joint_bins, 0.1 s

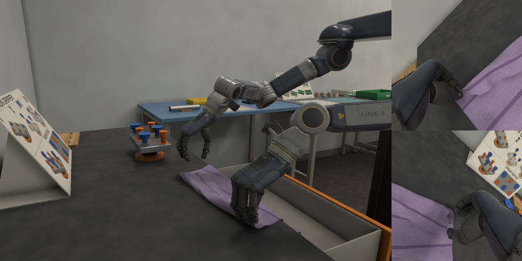R joints 21 63 -61 59 31 -66 36, 690 -162 928, 0 0 -100, 100 -8 0, 36, tips 15 21 124, 21 72 125, 4 72 125, -12 73 122, -27 75 109. L joints 23 69 -82 55 46 -48 35, 703 138 898, 7 -1 -100, -99 10 -7, 0, tips 13 -38 125, 18 -52 126, 3 -52 125, -13 -47 122, -27 -48 109. Torso joints 611. Base. Camera 1007 571 1213, -39 -89 -25, -92 40 0

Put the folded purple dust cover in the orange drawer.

126 123 126 126 124 135 128 96 128 128 128 128 128 128 128 128 128 128 128 128 128 128 128 128 128 128 128 128 128 128 0 128 128 128 128 128 128 128 128 128 128 128 128 128 128 128 128 128 128 128
